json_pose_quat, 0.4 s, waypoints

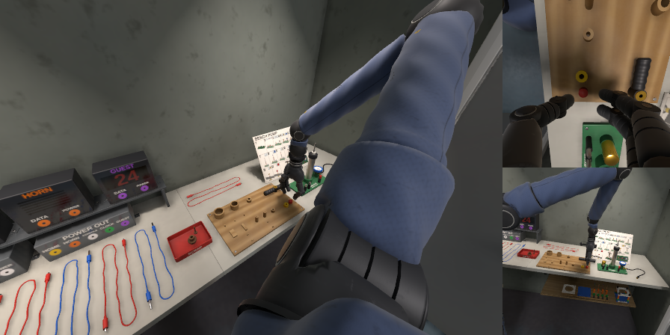R 310 -797 68, 1 -2 -100, 92 -40 2, 41, tips 0 -32 177, 15 31 178, -15 30 178. Base. Head -57 33. Camera 100 -85 701, 45 -70 -55, -84 -54 0
{"arm": {"position": [0.310, -0.797, 0.068], "rotation": [0.009, 0.836, 0.549, 0.000], "gripper": 0.041, "thumb": [0.000, -0.032, 0.177], "index": [0.015, 0.031, 0.178], "middle": [-0.015, 0.030, 0.178]}, "base": [0.000, 0.000, 0.000], "head": [-1.001, 0.579]}

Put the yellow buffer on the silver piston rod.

{"arm": {"position": [0.310, -0.759, 0.056], "rotation": [0.004, 0.826, 0.564, 0.000], "gripper": 0.040, "middle": [-0.015, 0.031, 0.178]}}
